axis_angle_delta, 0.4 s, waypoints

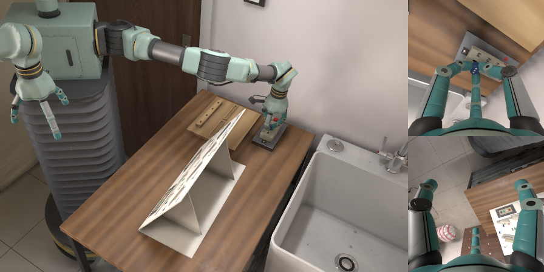R 383 23 1175, 0 0 -100, 0 100 0, 142, tips 0 -82 147, 71 41 147, -71 41 147. L 204 765 936, 0 -1 -100, -93 -36 1, 13, tips 0 13 145, 14 -8 146, -12 -7 145. Base. Camera 1175 326 1853, -71 13 -70, 13 99 6

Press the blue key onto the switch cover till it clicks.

right position: 0.0 -0.1 0.0; rotation: 0.88 -0.46 -0.13 0.1
left position: 0.0 0.0 -0.3; rotation: 0.51 -0.81 -0.30 0.6; gripper: 0.0; thumb: 0.0 -1.3 -0.8; index: -2.0 1.2 -1.3; middle: 1.8 0.9 -1.1
base: 0.0 0.0 0.0
